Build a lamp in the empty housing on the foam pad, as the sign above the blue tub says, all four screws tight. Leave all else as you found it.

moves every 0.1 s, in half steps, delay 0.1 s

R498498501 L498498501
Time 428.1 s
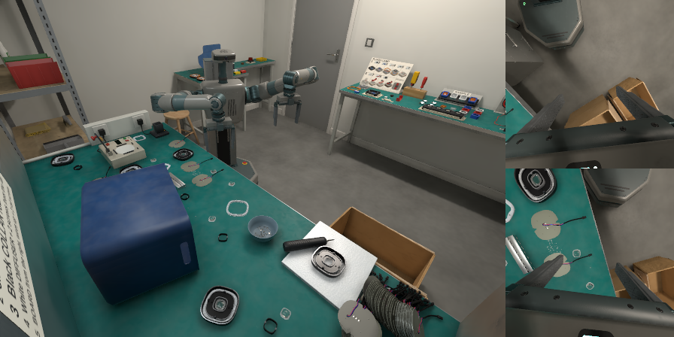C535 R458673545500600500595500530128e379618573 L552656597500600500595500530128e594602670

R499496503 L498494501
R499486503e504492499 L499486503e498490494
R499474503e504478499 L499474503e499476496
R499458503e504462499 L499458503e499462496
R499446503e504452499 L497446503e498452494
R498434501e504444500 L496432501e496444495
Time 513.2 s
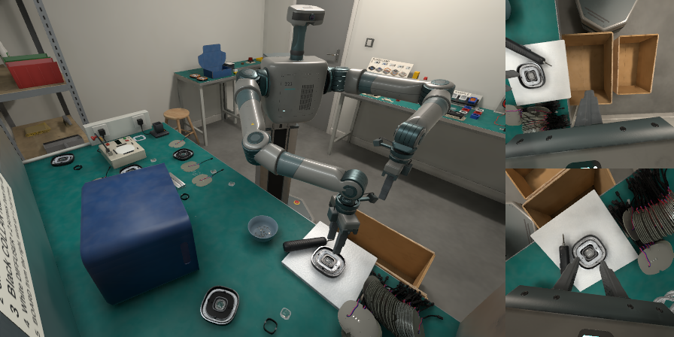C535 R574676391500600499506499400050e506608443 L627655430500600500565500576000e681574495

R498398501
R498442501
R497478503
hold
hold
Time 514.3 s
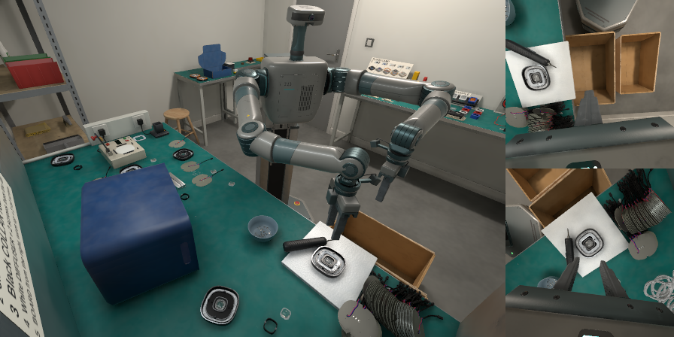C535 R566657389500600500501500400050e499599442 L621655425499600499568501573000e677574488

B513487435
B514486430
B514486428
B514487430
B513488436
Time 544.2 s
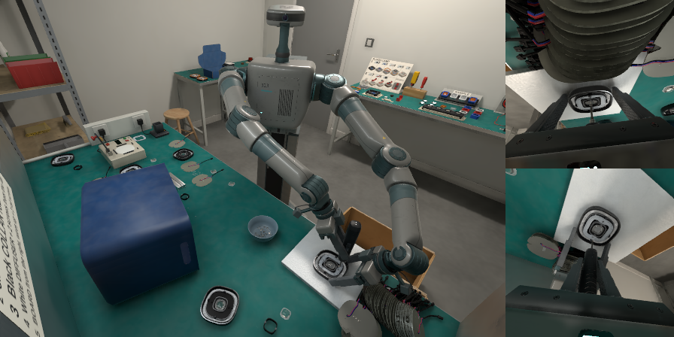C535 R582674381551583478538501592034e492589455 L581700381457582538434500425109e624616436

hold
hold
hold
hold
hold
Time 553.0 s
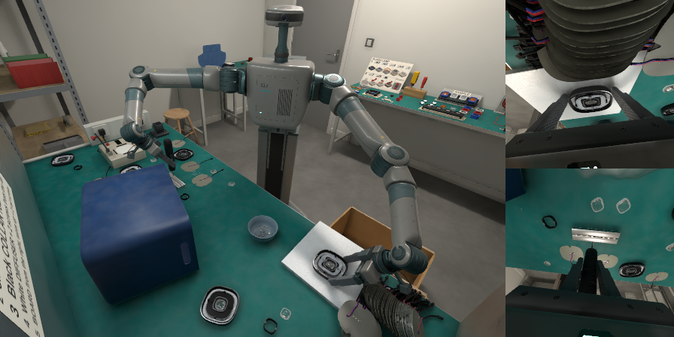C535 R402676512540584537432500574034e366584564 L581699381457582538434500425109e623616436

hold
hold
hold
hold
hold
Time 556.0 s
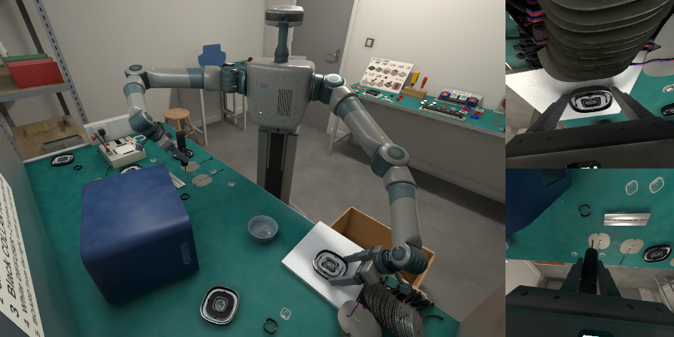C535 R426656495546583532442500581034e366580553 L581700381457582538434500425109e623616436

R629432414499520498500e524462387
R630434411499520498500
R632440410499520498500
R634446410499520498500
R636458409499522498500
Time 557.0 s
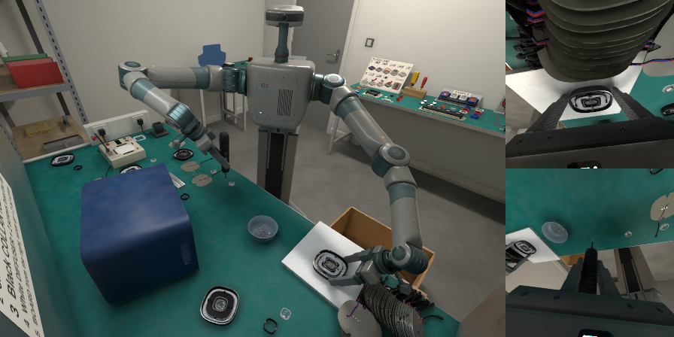C535 R479639458552583519467500594033e382567506 L581700381457582538434500425109e624616436

R638498404497524499500e597488386
R638500404499524498500e604492389
R638504404497524499500e609494396
R636512405497522499500e615500400
R634526405497522499500e618506407
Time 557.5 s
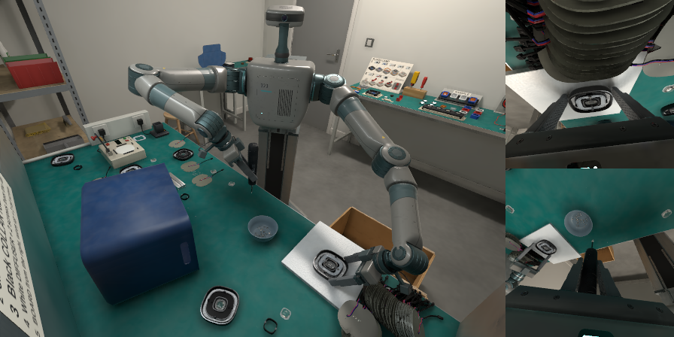C535 R507639438554583511482499598033e402563483 L581700381457582538434500425109e624616436

R633536406497522497500
R630548409497520497500
R628554410497520499500
R624560412497520499500
R624564412497522499500
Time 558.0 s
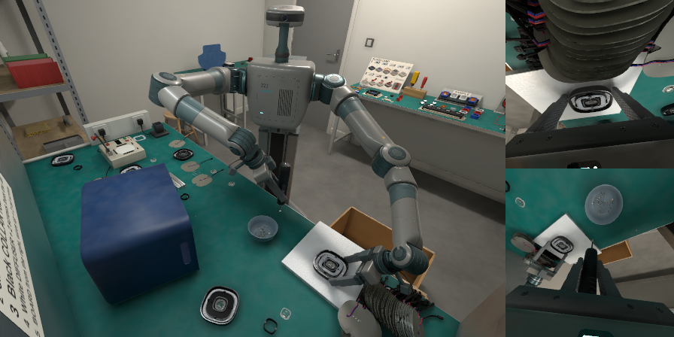C535 R534648419556583503495499600033e426566465 L581700381457582538434500425109e624616436

R621564410496522500500
R623564410496522500500
R621562410496520500500
R618562414497520499500
R602556427497518499500
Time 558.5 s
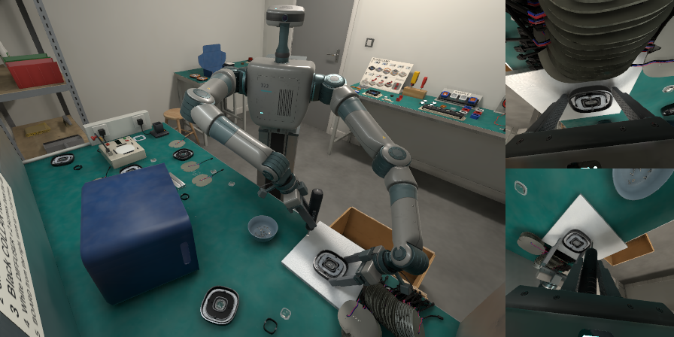C535 R559661401556583495509499600033e454576455 L581700381457582538434500425109e624616436

R580550442497514499500
R550544463496510500500
R522538480
R505526491
hold
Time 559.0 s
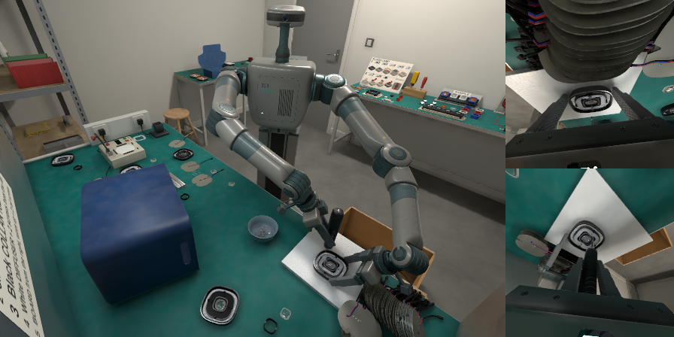C535 R572672392555583490517500599033e474587453 L582700381457582538434500425109e624615436

hold
hold
hold
hold
hold
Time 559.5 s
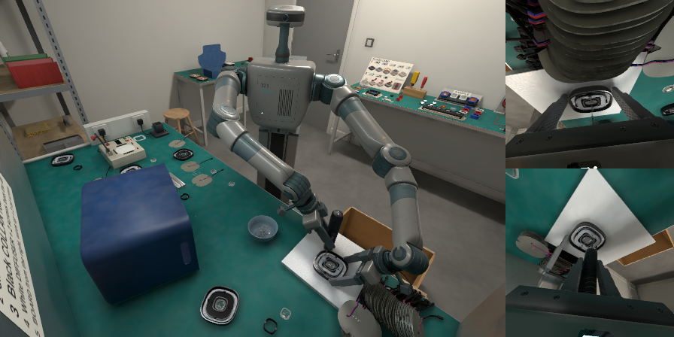C535 R572673391555583490517501599033e475589453 L581700381457582538434500425109e624616436

R495496504
R493494505
hold
hold
hold
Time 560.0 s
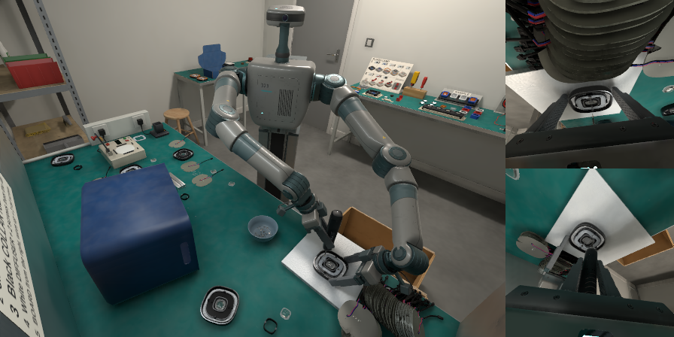C535 R572673391555583490517501599033e475588453 L581700381457582538434500425109e624616436

hold
hold
hold
hold
hold
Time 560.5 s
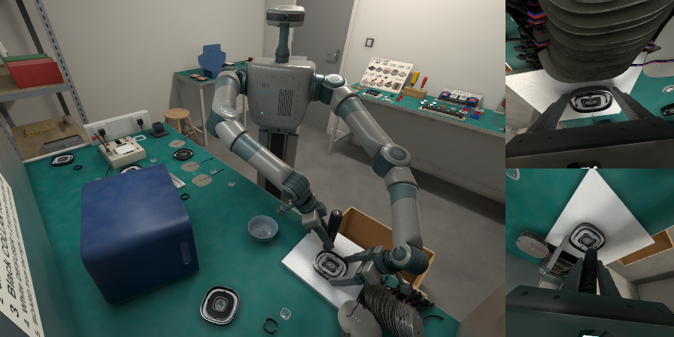C535 R572673391555583490517501599033e475588453 L581700381457582538434500425109e624616436

hold
hold
hold
hold
hold
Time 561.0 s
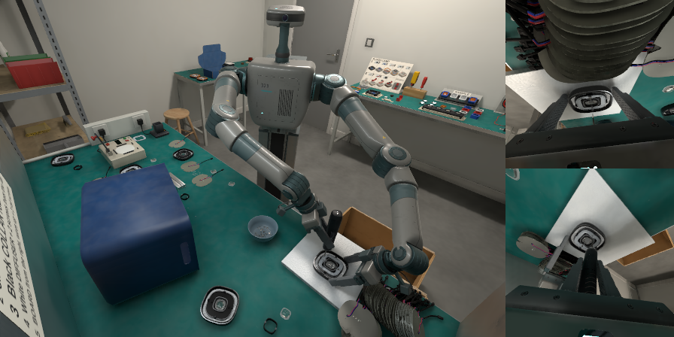C535 R572673391555583490517501599033e474588453 L581700381457582538434500425109e624616436

R499498503
R499508503
R500518500
R498522501
R498520501
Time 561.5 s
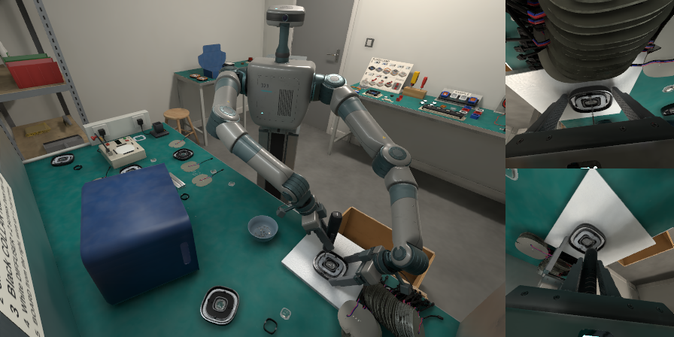C535 R572675391555583490517501599033e475590453 L581700381457582538434500425109e624616436

R499514503
R500510504
R500506504
hold
R499502503
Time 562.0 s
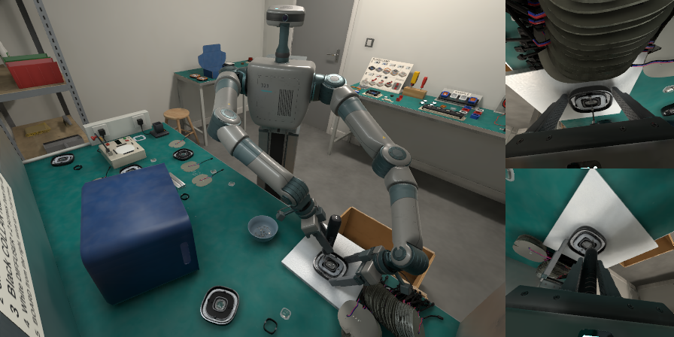C535 R572678391555583490517501599033e476592453 L582700381457582538434500425109e624616436

R499502503
hold
hold
R499500503
R499500503
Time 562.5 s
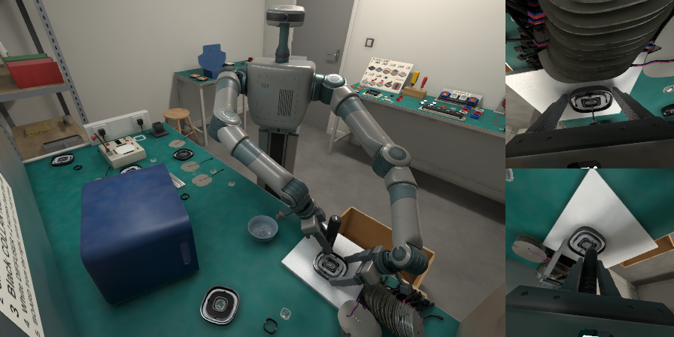C535 R572678391555583490517501599033e476593453 L582700381457582538434500425109e624616436

R499502503
hold
hold
hold
R499502503
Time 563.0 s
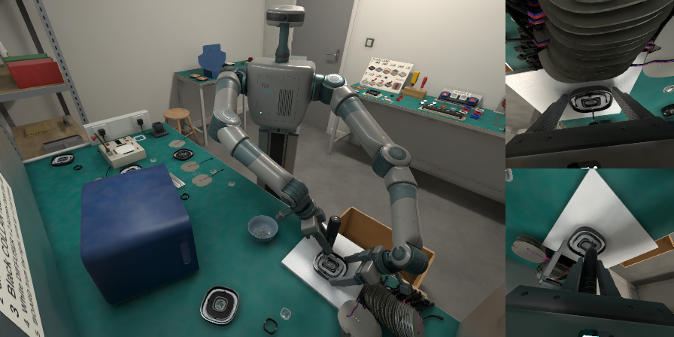C535 R572679391555583490517501599033e476593454 L581700381457582538434500425109e624616436

hold
hold
R499502503
hold
hold
R499504503
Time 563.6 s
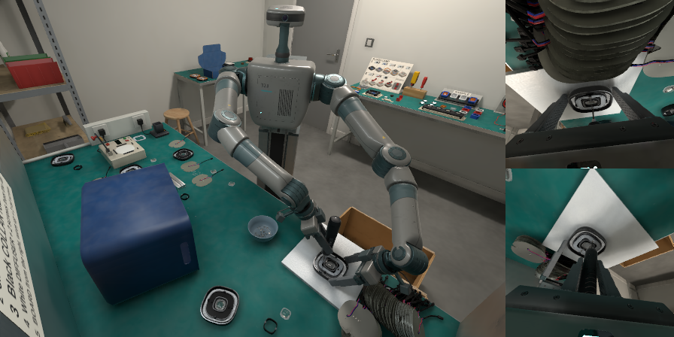C535 R572679391555583490517501599033e476594454 L581700381457582538434500425109e624616436

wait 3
R499504503
hold
hold
R499496503
R499486503
R499472503
R499462503
R500464504
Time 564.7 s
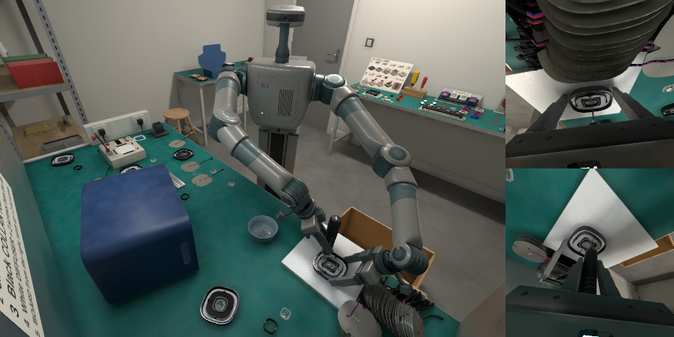C535 R572677391555583490517501599033e476593453 L581700381457582538434500425109e624616436

hold
hold
hold
hold
hold
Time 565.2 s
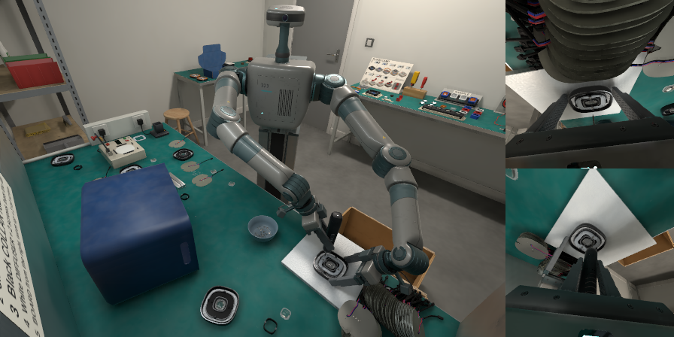C535 R572674391555583490517501599033e475590453 L581700381457582538434500425109e624616436

R497494503
hold
hold
hold
hold
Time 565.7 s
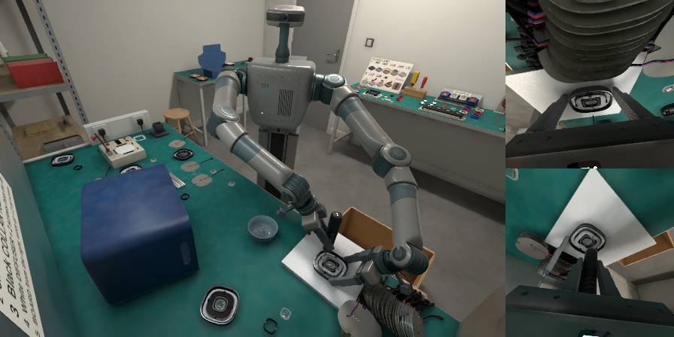C535 R572674391555583490517501599033e475590453 L581700381457582538434500425109e624616436

hold
hold
hold
hold
hold
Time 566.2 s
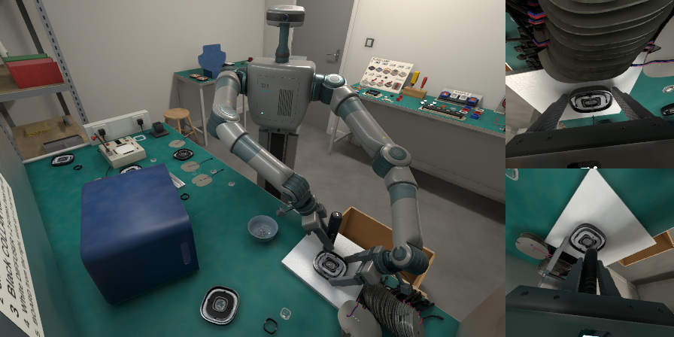C535 R572674391555583490517501599033e475590453 L581700381457582538434500425109e624616436

hold
hold
hold
hold
hold
